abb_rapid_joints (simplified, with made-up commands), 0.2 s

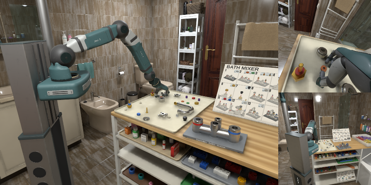R joints -32 64 87 -11 26, 606 370 883, -5 27 -96, 98 20 0, 18, tips 17 24 106, 17 71 108, 6 44 75. Torso joints 772. Base. Camera 358 -923 1359, 6 95 -31, 100 -8 -4
MoveAbsJ [-31.6,64.0,86.8,-10.9,25.8], v10, fine, tool0;
g_MoveTo 18.5;
Set_thumb [17.1,23.6,106.4];
Set_index [16.9,70.7,107.6];
Set_middle [6.3,43.5,74.6];
Set_torso [771.8];
Set_base [0.0,0.0,0.0];

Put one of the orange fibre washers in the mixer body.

MoveAbsJ [-31.7,64.6,86.5,-11.1,25.9], v20, fine, tool0;
g_MoveTo 18.9;
Set_thumb [17.4,23.0,106.3];
Set_index [16.9,70.8,107.7];
Set_middle [6.3,43.5,74.7];
